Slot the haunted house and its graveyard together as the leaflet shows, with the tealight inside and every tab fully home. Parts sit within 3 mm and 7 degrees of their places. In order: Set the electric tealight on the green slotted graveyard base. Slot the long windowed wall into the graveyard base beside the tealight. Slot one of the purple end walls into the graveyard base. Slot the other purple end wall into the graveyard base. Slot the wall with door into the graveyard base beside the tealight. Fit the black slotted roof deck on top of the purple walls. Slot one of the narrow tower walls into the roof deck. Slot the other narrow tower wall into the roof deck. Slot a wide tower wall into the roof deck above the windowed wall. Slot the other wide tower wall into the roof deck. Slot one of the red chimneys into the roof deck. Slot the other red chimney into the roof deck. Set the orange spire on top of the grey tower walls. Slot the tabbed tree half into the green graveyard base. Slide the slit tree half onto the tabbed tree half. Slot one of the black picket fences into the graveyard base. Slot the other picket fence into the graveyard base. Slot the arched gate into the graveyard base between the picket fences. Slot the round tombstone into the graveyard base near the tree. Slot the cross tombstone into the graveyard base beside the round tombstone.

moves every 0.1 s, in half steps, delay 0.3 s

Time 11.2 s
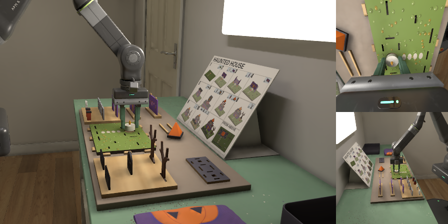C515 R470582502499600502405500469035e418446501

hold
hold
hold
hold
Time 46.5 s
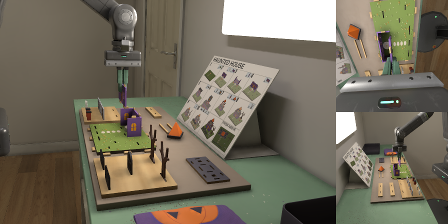C515 R464552503500600500405500469003e396431495

R502552502
R500552502
R500546502
R500536500
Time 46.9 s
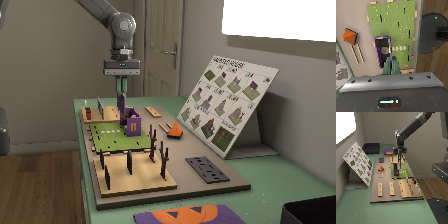C515 R464560500500600500405500469003e401433495

R500522500
R498512498
hold
hold
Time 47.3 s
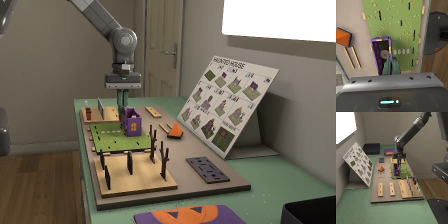C515 R464570500500600500405500469003e408438498

hold
hold
hold
R498498502
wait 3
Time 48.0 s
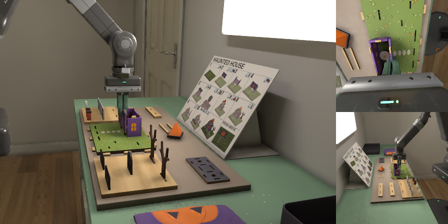C515 R464572500500600500405500469003e409439498

R498502500
R500504500
R502506502
R500506500
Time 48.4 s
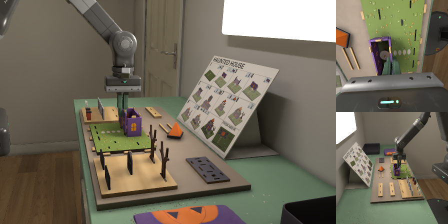C515 R464571501500600500405500469003e409439498

R498508500
R498510498
R498510498
R498510500
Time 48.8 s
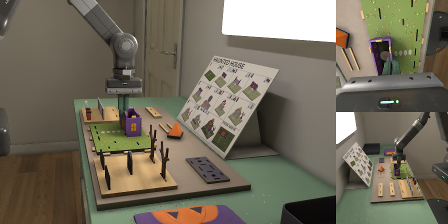C515 R465573501500600500405500469003e410439499

R498508500
hold
hold
hold
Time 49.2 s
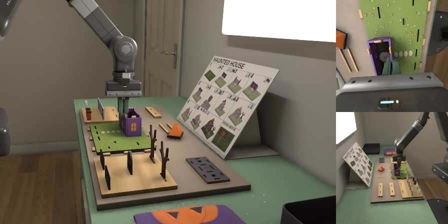C515 R465575501500600500405500469003e412441499

R498498500
hold
hold
hold
R498498498500500500513
hold
hold
R498500500
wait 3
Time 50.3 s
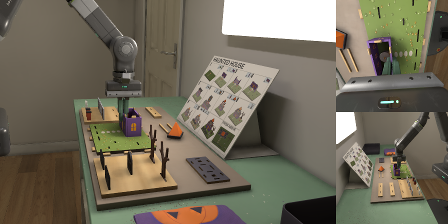C515 R465575501500600500405500469003e412441499

hold
hold
hold
hold
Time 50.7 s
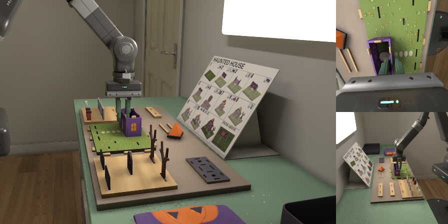C515 R465576501500600500405500469016e412441499

R498484500502500500540
R498468500502500500540
R498458498500500500540
R499456496500500500540
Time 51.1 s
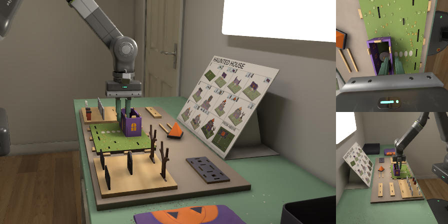C515 R465576501500600500405500469016e412441499

R508462490500500500540
R518470480500500500523
R537480463
R552486447
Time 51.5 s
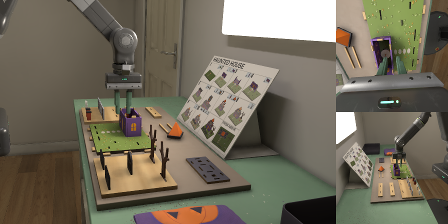C515 R465568501500600501405500469034e407437497

R565492434
R569496427
R573500424
R573502424
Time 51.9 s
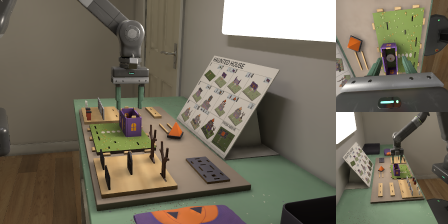C515 R472563493500600501405500469057e409437493

R571504426
R571504426
R573506426
R573508426
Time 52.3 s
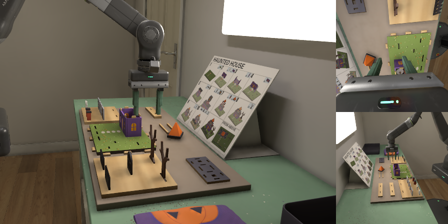C515 R488563477499600501405500469057e419444485

R571510426
R571512426
R571512426
R570512429
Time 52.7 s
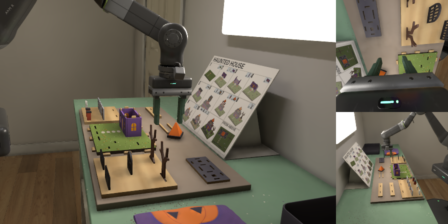C515 R504565461499600501405500469057e429453477

R558514440
R545514453
R528514469
R517516484
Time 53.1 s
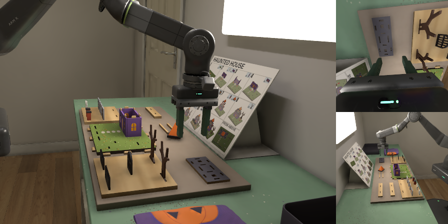C515 R519568445499600501405499469057e440468469

R505518495498500498500
R500520498
R498520500
R498518500
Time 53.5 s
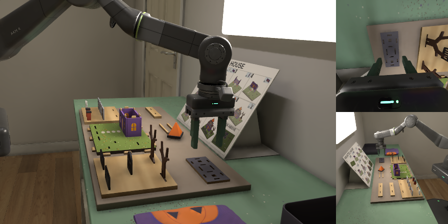C515 R527571437499600501405500469057e445477464

R498512500
R496508501
hold
hold
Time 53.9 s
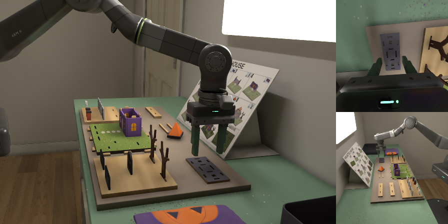C515 R527576437500600500405500469057e447480464

hold
R498500500500500500516
R500504502
R500506502
R500506500
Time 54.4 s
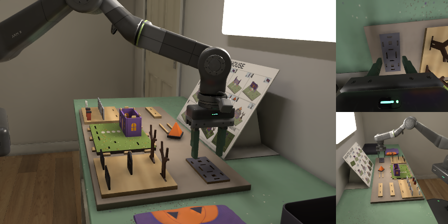C515 R527577437500600500405500469057e447480464

R498516500
R498530500
R498534500
R498526500
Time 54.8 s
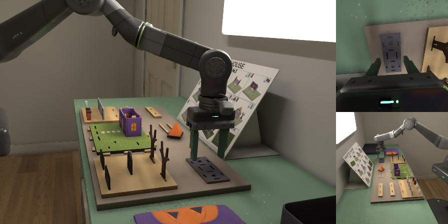C515 R527579437500600500405500469073e447482464

R496516501
R498508500
R498502500
hold
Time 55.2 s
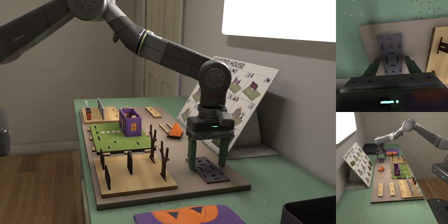C515 R527586437499600500405499469073e449485464

hold
R498498500500500500460
R498498500500500500460
R498498500500500498460
R496498501500500498460
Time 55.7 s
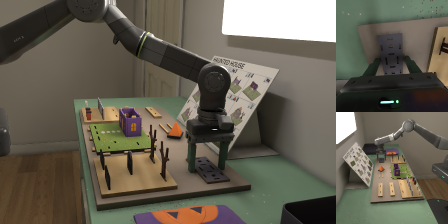C515 R527587437500600500405500469073e449486464

R496498501500500500490
R498498500500500500490
R498498500500500500490
hold
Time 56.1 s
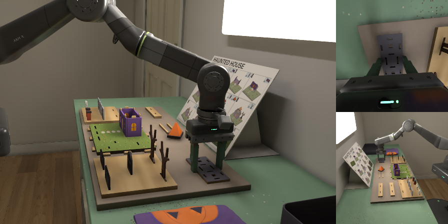C515 R527587437500600500405500469059e449485464

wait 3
R498476500
R498452500
R498426500
R495418503
R490422510
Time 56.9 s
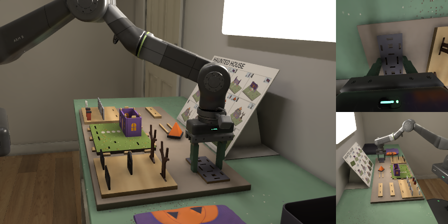C515 R527586437500600500405500469059e449485464

R479438523
R462454541
R449464557
R437474568
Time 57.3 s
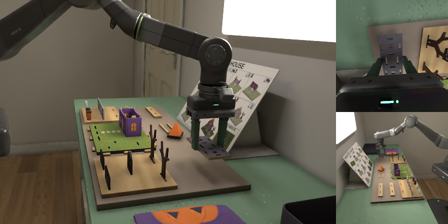C515 R527570438500600500405500469059e445476465

R431480573
R429486578
R430492580
R429496578
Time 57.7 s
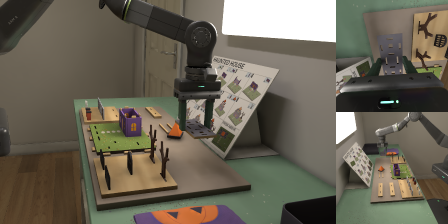C515 R517562449500600500405500469059e437462471

R428498578
R428500578
R429502578
R429504578
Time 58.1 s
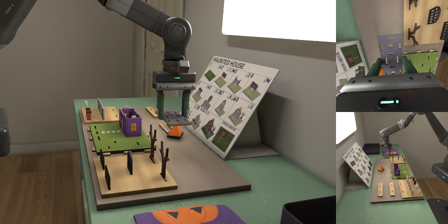C515 R503561465500600500405500469059e427450480

R429504578
R429504578
R431506575
R440508563
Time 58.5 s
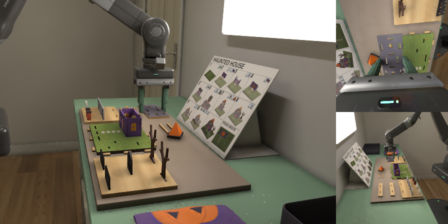C515 R488562482500600500405500469059e417443488

R454506549
R470506531
R484506518
R492506508
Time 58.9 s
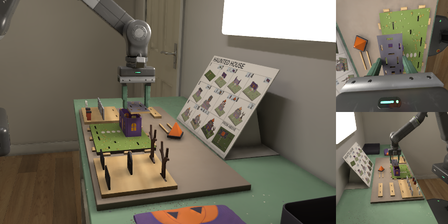C515 R474563498500600499405500469059e409438495

R496506501
R498504498
hold
R498500500
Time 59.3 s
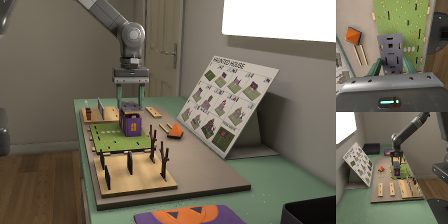C515 R470565503500600500405500469059e408438498

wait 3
R500500498
R500504498
R500506498
R498508498
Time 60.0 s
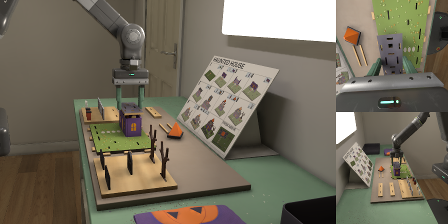C515 R470566503500600500405500469059e408438498

R498508498
R498510500
R498510500
R498506500
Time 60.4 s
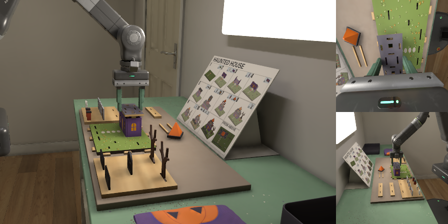C515 R470567502500600500405500469059e409439498

hold
hold
R498502498500500500512
hold
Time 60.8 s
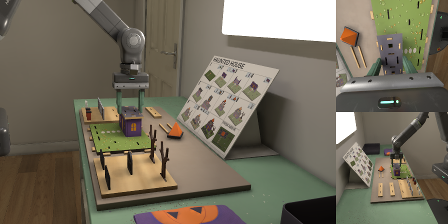C515 R470569503500600500405500469059e411440499

hold
hold
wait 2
R498494500
R498484500
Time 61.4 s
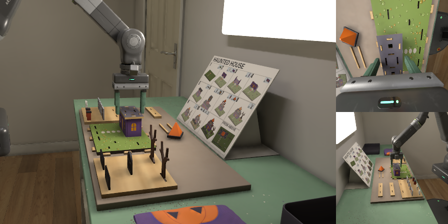C515 R470570502500600500405500469071e411440499

R498478500
R500484500
R500492500
hold
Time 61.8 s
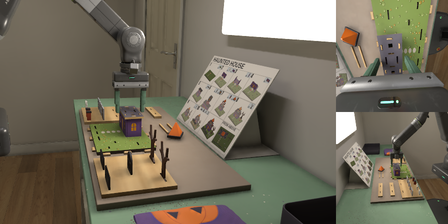C515 R470568502500600500405500469071e410439499

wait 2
R498496500500500500460
R496492501500500500460
R490492510500500500460
R481492523
